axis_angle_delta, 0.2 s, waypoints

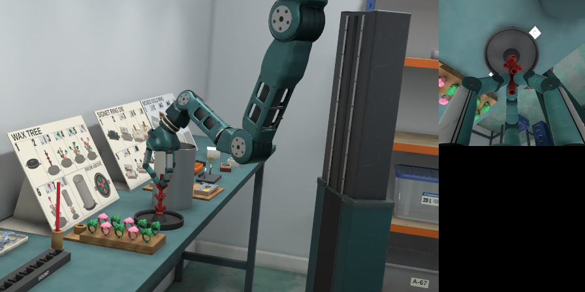R 331 -326 129, -1 2 -100, -98 22 2, 7, tips 0 -12 151, 10 6 151, -10 6 151. Base. Camera 567 1388 570, -22 -96 -19, -97 21 8

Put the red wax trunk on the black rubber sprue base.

position: 0.0 0.0 -0.2; gripper: 0.0; thumb: 0.0 0.6 -0.3; index: -0.8 -0.4 -0.5; middle: 0.8 -0.4 -0.5
base: 0.0 0.0 0.0
